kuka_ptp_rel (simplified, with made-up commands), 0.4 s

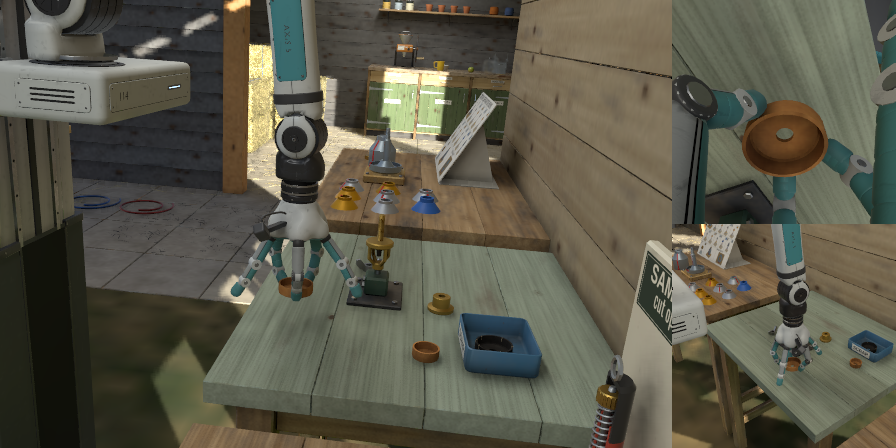R joints 1 48 125 2 7 -108, 442 -6 67, 0 0 -100, -26 96 0, 52, tips 0 -33 146, 96 -31 142, 20 28 146, -20 28 146, -99 -32 140. Torso joints 860. Base. Camera 669 -966 483, -16 94 -30, 98 19 6

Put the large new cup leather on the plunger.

PTP_REL {A1 -4.61, A2 -10.54, A3 0.05, A4 -1.00, A5 10.49, A6 5.63}
GRIP(37.2)
SET_index({index_x -1.2, index_y 0.0, index_z 1.5})
SET_little({little_x 3.9, little_y 0.9, little_z 1.8})
